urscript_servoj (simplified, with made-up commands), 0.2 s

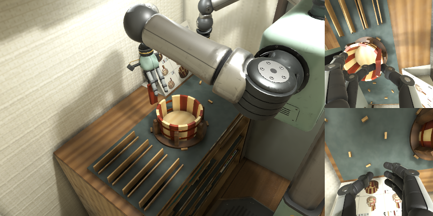R joints 98 39 -118 91 -66 6 53, 562 -262 199, 0 0 -100, 3 100 0, 24, tips 0 -22 145, 23 20 146, 0 20 146, -23 20 146. L joints 103 7 -120 70 -73 27 -45, 594 80 267, -12 3 -99, 95 -27 -12, 6, tips 0 12 144, 23 -78 145, 0 -12 146, -23 -83 143. Torso joints 929. Base. Camera -62 683 951, 51 -52 -68, -74 -67 -5
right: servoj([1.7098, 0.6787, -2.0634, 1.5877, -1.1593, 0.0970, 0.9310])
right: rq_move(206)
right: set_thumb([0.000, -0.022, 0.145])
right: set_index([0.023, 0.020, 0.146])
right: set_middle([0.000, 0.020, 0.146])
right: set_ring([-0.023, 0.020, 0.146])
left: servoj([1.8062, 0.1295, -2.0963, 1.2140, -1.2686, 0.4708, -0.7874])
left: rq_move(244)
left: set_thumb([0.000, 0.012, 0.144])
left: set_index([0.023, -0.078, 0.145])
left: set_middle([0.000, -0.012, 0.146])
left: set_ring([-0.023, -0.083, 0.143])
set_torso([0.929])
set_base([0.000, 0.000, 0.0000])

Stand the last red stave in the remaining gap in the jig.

left: servoj([1.7859, -0.0169, -2.0942, 1.0923, -1.2821, 0.5114, -0.8003])
left: rq_move(255)
left: set_thumb([0.000, 0.001, 0.140])
left: set_middle([0.000, 0.006, 0.138])
set_base([0.000, 0.000, -0.0001])
